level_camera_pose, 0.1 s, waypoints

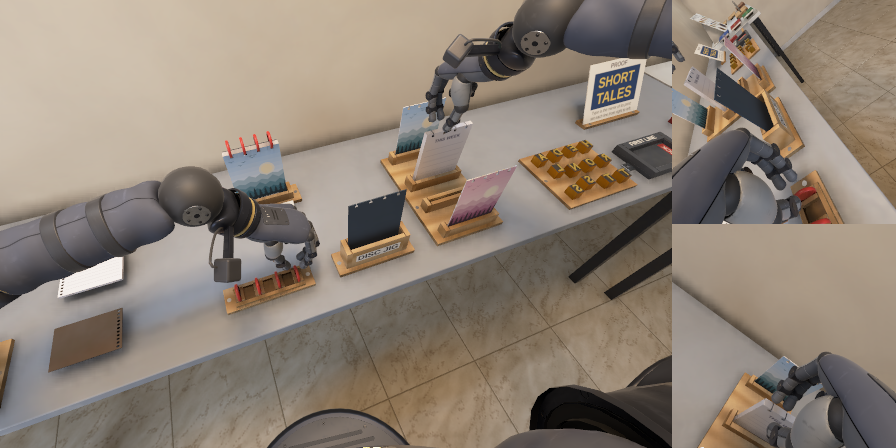R 191 350 500, -1 100 0, -35 0 94, 19, tips 15 30 124, 24 64 126, 6 64 125, -10 40 66, -22 40 59. L -73 489 288, 0 100 0, -93 0 -36, 13, tips 15 -32 125, 24 -60 125, 6 -60 125, -10 -40 66, -21 -40 59. Base. Camera 554, 0 80 60, 100 0 0
R548588375499600500465500594019t500500500i500500500m500500500r500500500l500500500 L482622322500600500407500464013t500500500i500500500m500500500r500500500l500500500 B500500500

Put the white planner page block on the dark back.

R553589382498600502469497595019r500499500l501499501 L482622322500600500407500464012i500500501r500500501 B499500500
